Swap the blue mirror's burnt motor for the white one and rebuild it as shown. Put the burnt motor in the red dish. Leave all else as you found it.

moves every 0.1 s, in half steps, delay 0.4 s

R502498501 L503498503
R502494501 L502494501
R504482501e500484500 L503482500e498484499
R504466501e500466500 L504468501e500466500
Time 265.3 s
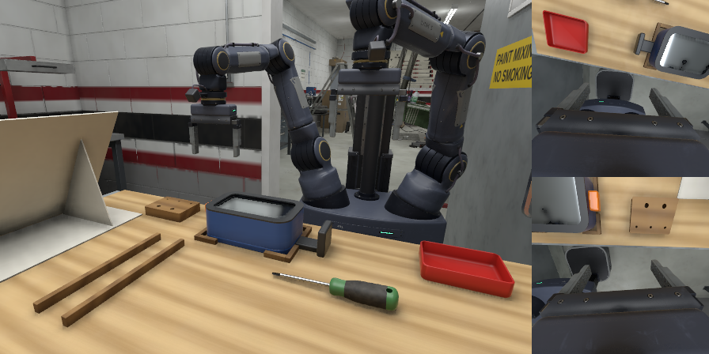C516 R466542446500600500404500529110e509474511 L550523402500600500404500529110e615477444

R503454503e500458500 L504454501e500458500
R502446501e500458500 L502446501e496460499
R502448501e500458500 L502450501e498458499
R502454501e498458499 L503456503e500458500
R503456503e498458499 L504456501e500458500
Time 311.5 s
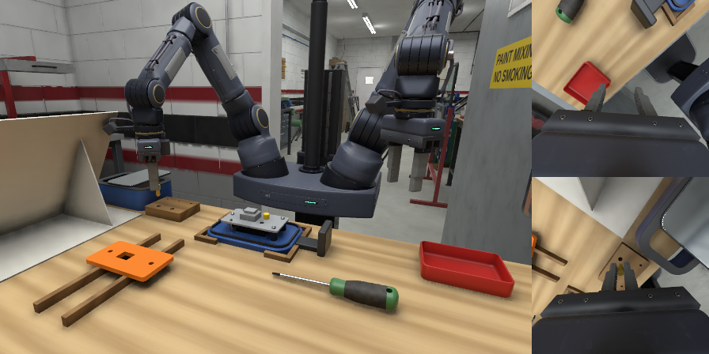C516 R429562431500600500472500596012e445454490 L567544388500600500472500596052e601448448

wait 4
R501512502
R501526502
R501530502
R501526502
R499522503
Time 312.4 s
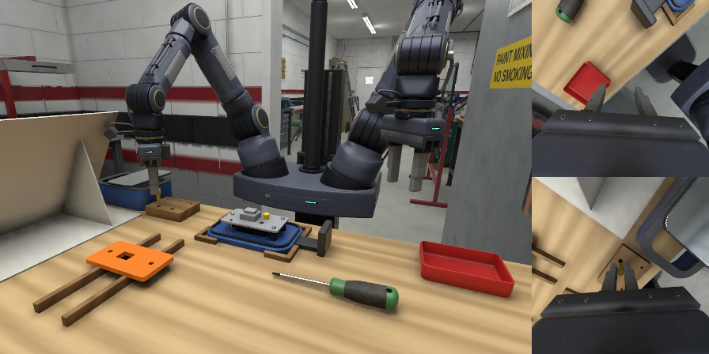C516 R429564431500600500471500596012e445455489 L567544388500600500472500596052e601448448

R501522502
R501514502
R501504502
hold
hold
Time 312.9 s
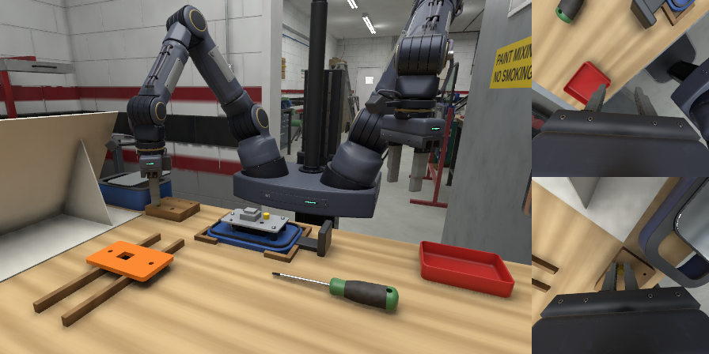C516 R429571431500600500471500596012e443457485 L567544388500600500472500596052e601448448

R501500502500500500512
hold
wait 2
R501474502
R501428502
R512408497500490500500
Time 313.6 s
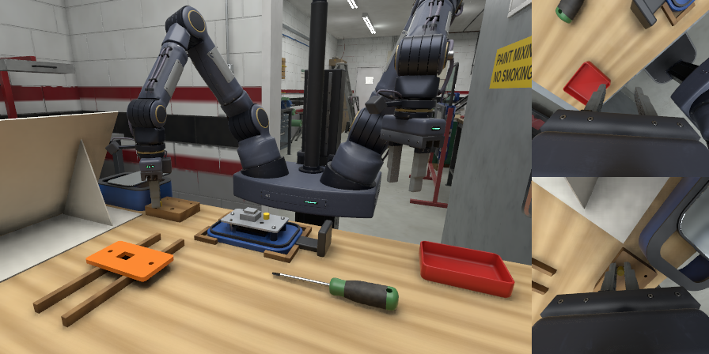C516 R429573431500600500472500596020e443458484 L567544388500600500472500596052e601448448

R531424490500474500500
R551458482500452500500
R569480474500434500500
R581496471500424500500
R586500471502422499500
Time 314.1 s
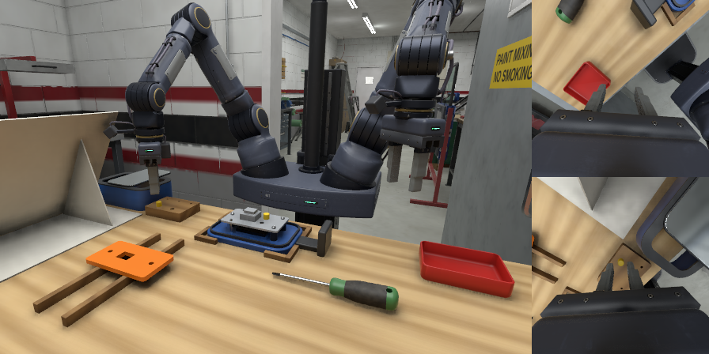C516 R430561431500600500469500595024e446454491 L567544389500600500472500596052e601448448

R586500471500420500500
R586498471500420500500
R582498472500422500500e499512465
R583500470499422498500
R585500469499422498500
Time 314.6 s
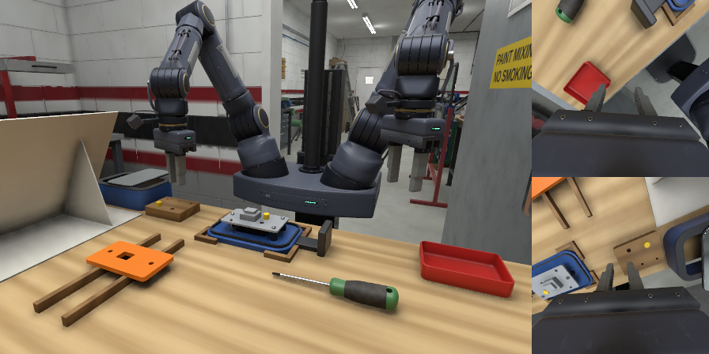C516 R448555424500600500421500561024e449453489 L567544388500600500472500596052e601448448

R586498471500422500500
R582498472500422500500
R584500472500420500500
R583500470499422498500
R583500470499422498500
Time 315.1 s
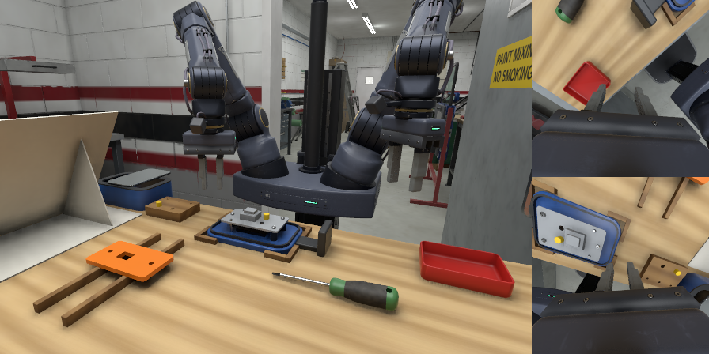C516 R471555415500600500400500490024e450456479 L567544388500600500472500596052e601448448

R570508476500434500500
R550522483498454501500
R530524493497472499500
R511512499499490498500
R501502502500498500500
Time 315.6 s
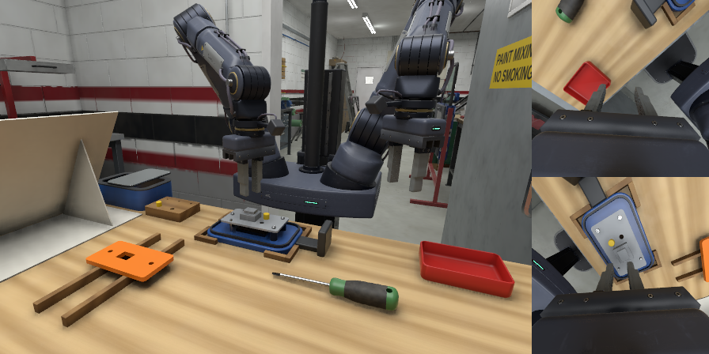C516 R494555407500600501433500425024e454462464 L567544388500600500472500596052e601448449

hold
hold
hold
hold
hold
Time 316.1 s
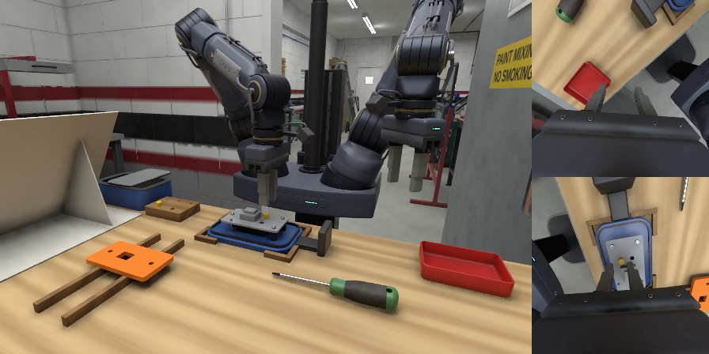C516 R501559404500600500453500412024e457465458 L567544388500600500472500596052e601448449

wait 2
R498520501
R496540502
R496544502e492522479
R499532503e492518484
R501518502499500498500e498508492
Re501502497
hold
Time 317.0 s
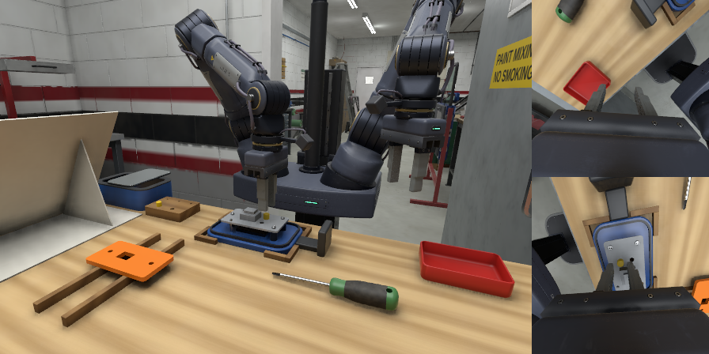C516 R501564404500600500452500412024e457467456 L567544388500600500472500596052e601448449

R499498503500500500476
R499498503
hold
hold
hold
hold
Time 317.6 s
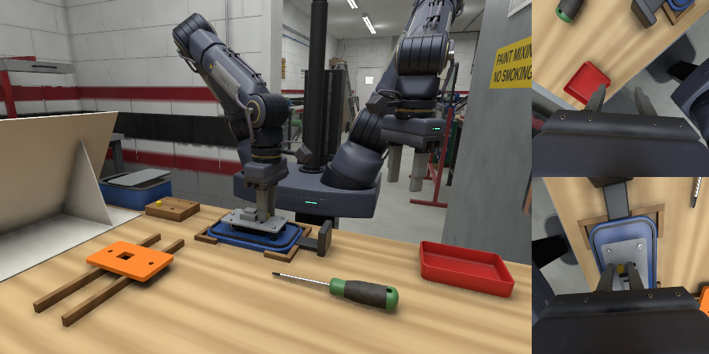C516 R501569404500600500452500412024e456469454 L567544388500600500472500596052e601448449

hold
hold
R501466502
R499434503
R494424505
R481436511500502500500
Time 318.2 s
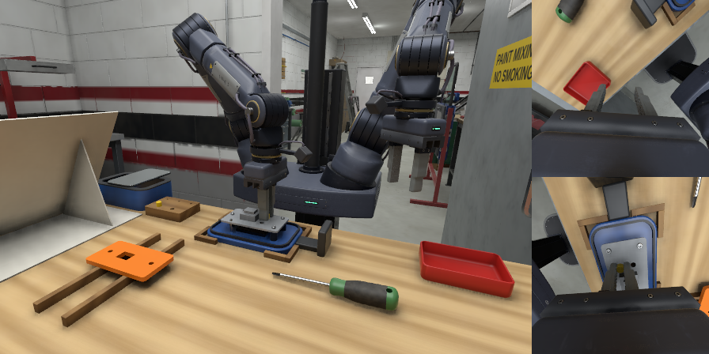C516 R501569404500600500452500412012e456469454 L567544388500600500472500596052e601448449

R450458521500508500500
R416482533500514500500
R400496541500518500500
R398498542500518500500
R394500543501518502500
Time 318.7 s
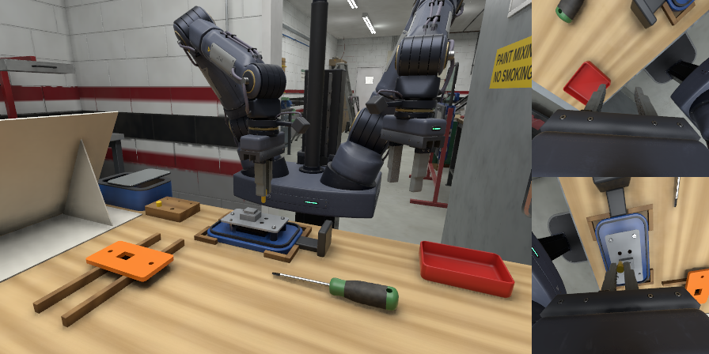C516 R498553405500600500451500413012e455464461 L567544388500600500472500596052e601448449

R396500542501518502500
R399500543500518500500
R398498541500516500500
R398498541501516502500
R404502541501516502500e485500543
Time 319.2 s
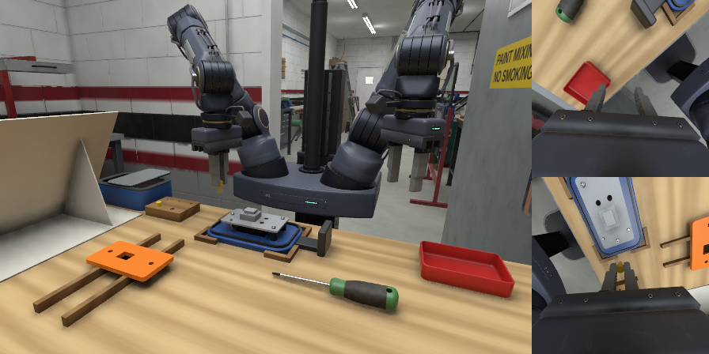C516 R471553415500600500438500422012e446458479 L567544388500600500472500596052e601448448

R432518530500512500500
R463536515500506500500
R486548507
R497550504
R501532502
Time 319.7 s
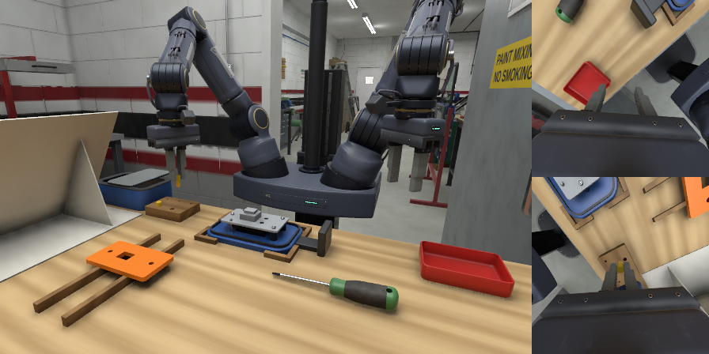C516 R444553426500600500426500432012e441456494 L567544388500600500472500596052e601448448

R501512502
R503500501500502500500
hold
hold
hold
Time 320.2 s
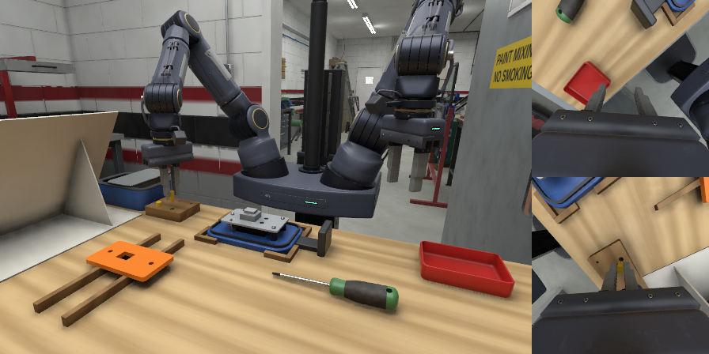C516 R441564427500600500426500433012e437459491 L567544388500600500472500596052e601448448

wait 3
R498512501
R497524499
R498528501
R499524503498498501500
R501524502
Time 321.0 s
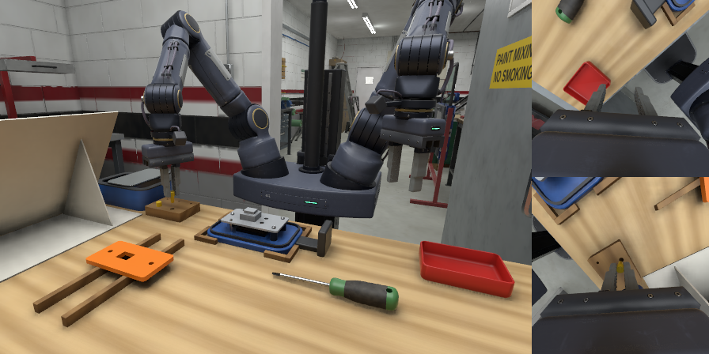C516 R441564427500600500425500434012e437459490 L567544388500600500472500596052e601448448

R501522502
hold
R501502502
hold
R501500502
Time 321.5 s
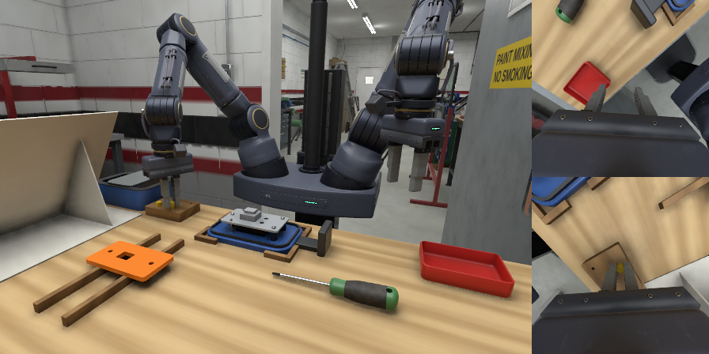C516 R441572427500600500425500433012e435462487 L567544388500600500472500596052e601448448

R501500502500500500512
hold
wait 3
R501498502
R501492502 L500500496498496501513
R501462502 L500504453491480500500
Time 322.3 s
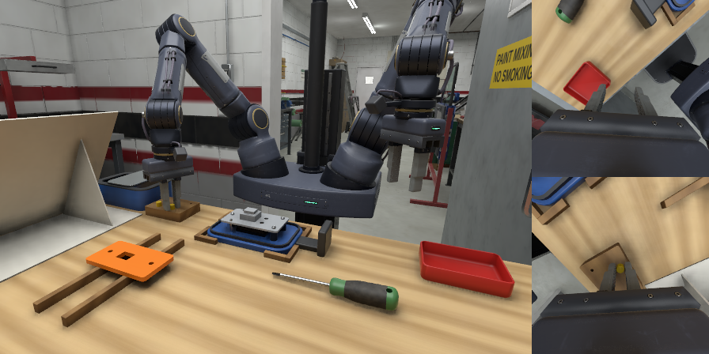C516 R441573427500600500426500433023e435463486 L567544388500600500472500596052e601448448

R501430502500502500528 L500506411486460498500
R499416512500504500500 L499510390481450498500
R499424525500508500500 L499510390479450499500
R497434546500518500500 L498508388480450500500
R495442560500526500500 L499508385478450501500
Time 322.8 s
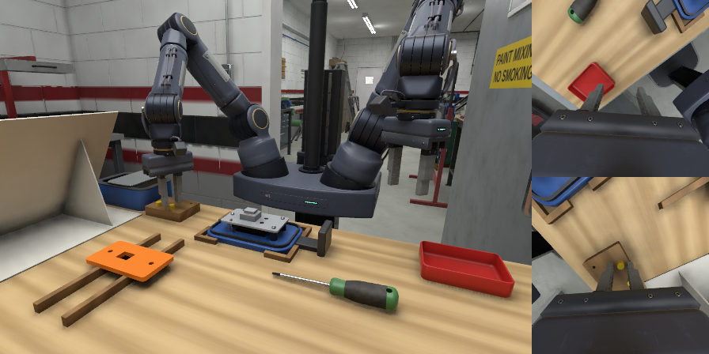C516 R441567427500600500425500433024e436461488 L567545381501600496462504592065e600448446

R493448570502530499500 L497510386477450502500
R494452567502530499500 L498508388476452505500
R498470543500518500500 L497508386475452507500
R499490516500506500500 L499508385476452509500
L498508388476454509500
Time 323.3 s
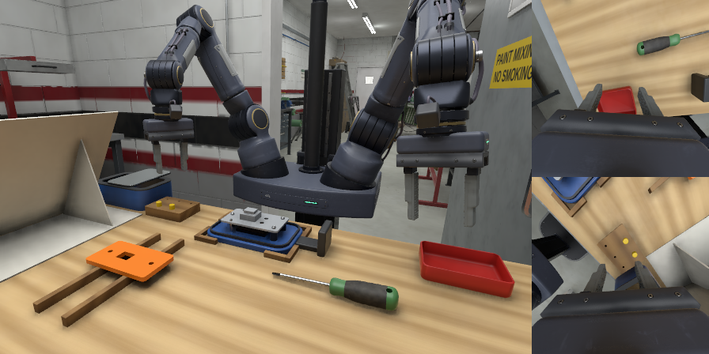C516 R440549437500600499416499446052e445452504 L567548351507598480425518563065e590453429

R500500500 L498508388475454512500
L498508388474454515500
L501506389474454515500
L497506386472454515500
L498510393473458517500
